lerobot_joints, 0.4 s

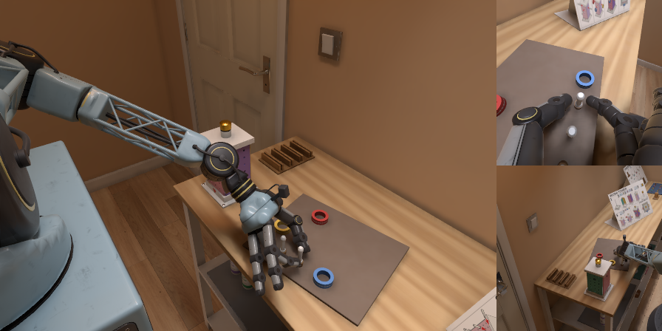R joints -86 94 -56 121 62 26 152, 535 54 866, 28 -71 -65, -92 -40 4, 24, tips 0 -25 176, 30 124 157, 0 23 178, -30 125 157. Torso joints 684. Base. Camera 158 -308 1474, 46 68 -57, 81 -58 -3
{"j1.pos": -86.1, "j2.pos": 94.2, "j3.pos": -55.9, "j4.pos": 121.3, "j5.pos": 62.5, "j6.pos": 26.2, "j7.pos": 152.2, "grip.pos": 16, "thumb_x.pos": 0.0, "thumb_y.pos": -24.8, "thumb_z.pos": 175.9, "index_x.pos": 30.3, "index_y.pos": 124.0, "index_z.pos": 157.0, "middle_x.pos": 0.0, "middle_y.pos": 22.6, "middle_z.pos": 177.7, "ring_x.pos": -30.3, "ring_y.pos": 124.9, "ring_z.pos": 156.8, "t1.pos": 683.6, "forward.pos": 0.0, "left.pos": 0.0, "turn_left.pos": 0.0}

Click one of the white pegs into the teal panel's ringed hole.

{"j1.pos": -86.0, "j2.pos": 94.2, "j3.pos": -55.7, "j4.pos": 121.2, "j5.pos": 62.6, "j6.pos": 26.1, "j7.pos": 152.2, "grip.pos": 14, "thumb_x.pos": 0.0, "thumb_y.pos": -22.5, "thumb_z.pos": 175.6, "index_x.pos": 30.3, "index_y.pos": 124.2, "index_z.pos": 156.8, "middle_x.pos": 0.0, "middle_y.pos": 20.2, "middle_z.pos": 177.7, "ring_x.pos": -30.3, "ring_y.pos": 125.3, "ring_z.pos": 156.8, "t1.pos": 683.7, "forward.pos": 0.0, "left.pos": 0.0, "turn_left.pos": 0.0}
